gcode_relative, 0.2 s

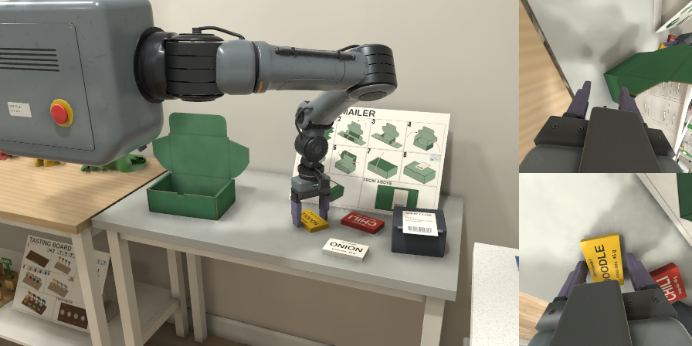R 442 -333 15, 0 0 -100, 75 -67 0, 74. L 520 241 150, 3 -64 -76, -43 -70 57, 52. Base. Camera -689 -658 616, 86 36 -37, 37 -93 -3

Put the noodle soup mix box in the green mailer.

T1 G91 G1 X0.0 Y0.0 Z0.0 A0.0 B0.0 C0.0 S68.2
